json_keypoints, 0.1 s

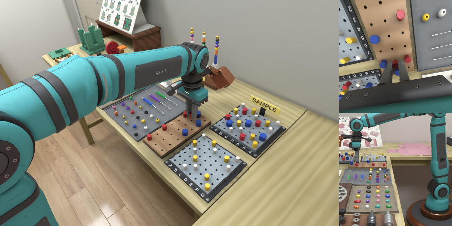R 642 171 35, 0 0 -100, -8 100 0, 15. Camera 232 -296 565, 42 64 -65, 80 -59 -6
{"arm": {"points": [642.4, 171.5, 154.9, 643.7, 153.7, 35.0, 640.8, 188.9, 34.9]}}

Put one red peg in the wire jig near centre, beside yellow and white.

{"arm": {"points": [635.1, 150.2, 175.6, 635.9, 140.0, 55.6, 634.2, 160.4, 55.6]}}
